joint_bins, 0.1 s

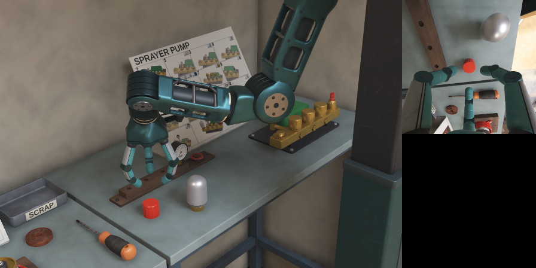R joints -63 14 94 -42 -108 -98, 309 294 101, 0 -1 -100, -83 55 0, 52, tips 0 -35 153, 29 17 152, -30 17 152. Torso joints 811. Base. Camera -556 896 707, 68 -59 -44, -67 -74 -3

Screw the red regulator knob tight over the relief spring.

127 128 121 129 132 133 89 128 128 128 128 128 128 128 128 128 128 128 128 128
